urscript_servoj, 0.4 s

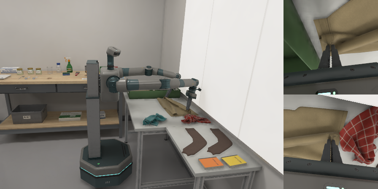R joints 98 21 -106 46 107 -92 23, 775 -261 844, -12 1 -99, 1 -100 -1, 3. L joints 95 9 -108 41 120 -105 31, 694 135 833, -45 -1 -89, 1 -100 1, 7. Torso joints 563. Base. Camera -43 -1868 1536, 21 93 -31, 98 -20 4
servoj([1.7021, 0.3683, -1.8514, 0.7974, 1.8739, -1.5984, 0.3935]) # right
rq_move(248) # right
servoj([1.6541, 0.1614, -1.8844, 0.7145, 2.0921, -1.8324, 0.5427]) # left
rq_move(242) # left
set_torso([0.563])
set_base([0.000, 0.000, 0.0000])

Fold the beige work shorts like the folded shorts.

servoj([1.6879, 0.3420, -1.8453, 0.7286, 1.8499, -1.5748, 0.3643]) # right
rq_move(255) # right
servoj([1.6505, 0.1530, -1.8871, 0.6950, 2.0787, -1.8326, 0.5232]) # left
rq_move(241) # left
